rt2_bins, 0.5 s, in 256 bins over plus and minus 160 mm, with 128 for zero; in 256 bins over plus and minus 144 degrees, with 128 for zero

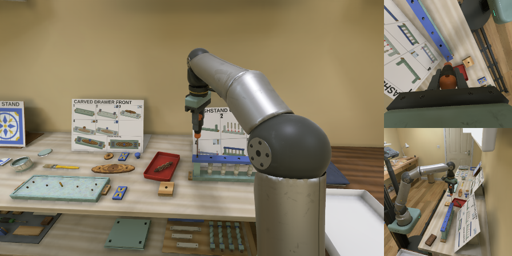R 536 150 288, 0 0 -100, -89 46 0, 31. Camera 23 154 583, 86 3 -52, 4 -100 0

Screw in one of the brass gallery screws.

0 129 128 130 128 128 178 204
